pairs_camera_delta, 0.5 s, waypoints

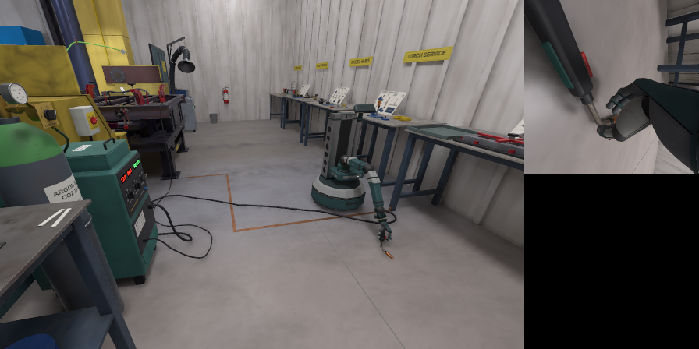R 998 533 1798, -45 89 -4, 85 41 -33, 36, tips 15 21 124, 21 72 125, 4 73 125. Base. Camera 1296, 0 -91 -41

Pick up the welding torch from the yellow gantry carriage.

position x=+2 y=+39 z=+19 rotation rx=-8.4 ry=-1.6 rz=-1.2 thumb thumb_x=+0 thumb_y=+0 thumb_z=+0 index index_x=+0 index_y=+0 index_z=+0 middle middle_x=+0 middle_y=+0 middle_z=+1 | base forward=+0 left=+0 turn_left=+0.0
